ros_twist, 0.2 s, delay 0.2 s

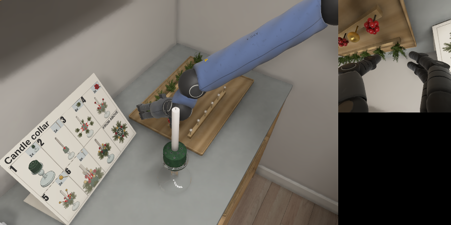R 906 -522 98, 63 -44 -65, 58 81 1, 72, tips 0 -48 176, 15 46 178, -15 47 178. Base. Camera 483 143 898, 32 -60 -73, -88 -47 0

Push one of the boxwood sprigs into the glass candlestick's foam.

twist: {linear: {x: 0.000, y: 0.000, z: 0.000}, angular: {x: 0.00, y: 0.00, z: 0.00}}
gripper: {position: 0.072}
thumb: {thumb_x: 0.000, thumb_y: 0.000, thumb_z: 0.000}
index: {index_x: 0.000, index_y: 0.000, index_z: 0.000}
middle: {middle_x: 0.000, middle_y: 0.000, middle_z: 0.000}
cmd_vel: {linear: {x: 0.000, y: 0.000}, angular: {z: 0.00}}
